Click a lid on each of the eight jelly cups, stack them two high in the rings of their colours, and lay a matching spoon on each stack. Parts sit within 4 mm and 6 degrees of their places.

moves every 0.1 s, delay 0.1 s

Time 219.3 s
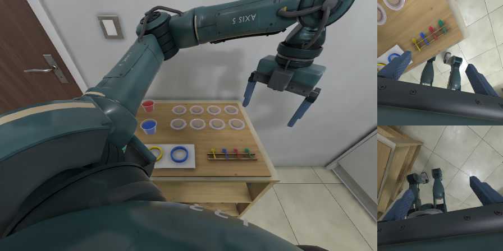C543 R595533244500600501571500429110e603493170 L551555324501600501572500431098e481516346 E545543

R491500457 L505530533500479500500
R493500464 L505533536500474500500
R496500476e502518483 L505533536500473500500
R498500488 L504531535500472500500
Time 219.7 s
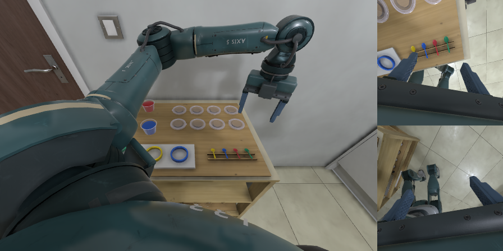C543 R592533229500600501570501429110e604502158 L553569339500600500592500461085e480523348 E545543

L504530533500472500500
R499500500 L505530532501472500500
L505530532501472500500
L505530534500472500500
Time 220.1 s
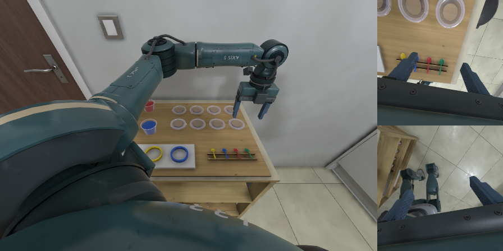C543 R592533228500600501570501429110e604503157 L555582353500600500600500504085e481529349 E545543

L505531535500472500500
L505533534500474500500
L504532530500478500500
L503526522501485500500
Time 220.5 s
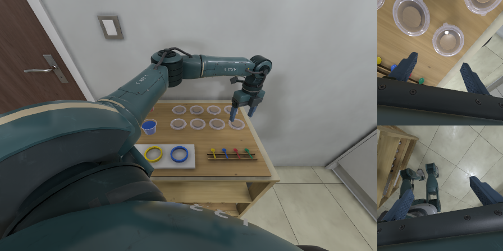C543 R592533228500600501570501429110e604503157 L558596368500600499591500542085e486536348 E545543

L502518513501493500500
L502509505
L500503501500499500500
hold
